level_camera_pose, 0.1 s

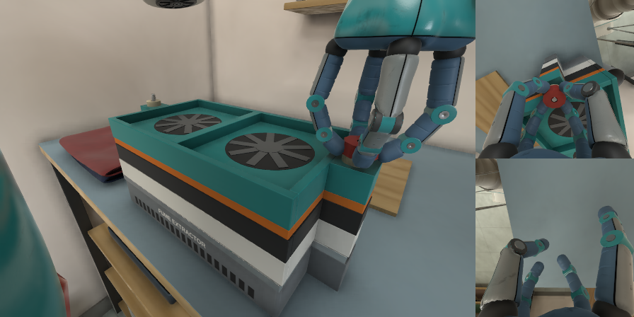R 313 15 43, 0 100 0, 100 0 10, 20, tips 0 -20 123, 75 0 122, 0 14 124, -32 0 123. L 108 77 175, -2 100 -1, -35 -2 -94, 22, tips 0 17 123, 18 0 122, 0 -18 122, -17 0 122. Base. Head 47 27. Camera 244, 0 45 89, 100 0 0
R578504261500600500600500510020t500500500i500500500m500500500r500500500 L527519294498600499465498406022t500500500i500500500m500500500r500500500 B500500500 E500500

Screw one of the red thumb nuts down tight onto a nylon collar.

R578504261500600500600500510021 L527519294498600499464498407007t500492496i489501496m500511496r511501495 E499500
